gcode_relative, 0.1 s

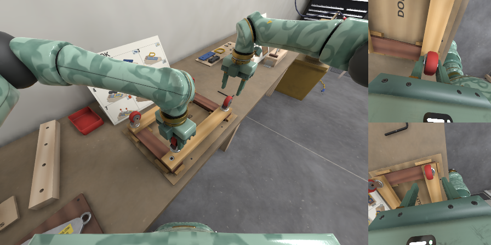R 605 -198 163, 0 0 -100, -69 -73 0, 59. L 366 25 128, 0 0 -100, -68 -73 0, 28. Base. Head 0 50. Camera 138 0 500, 64 0 -77, 0 -100 0

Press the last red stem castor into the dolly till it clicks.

T2 G91 G1 X-6.2 Y6.5 Z-5.4 A-0.2 B0.0 C0.0 S18.5
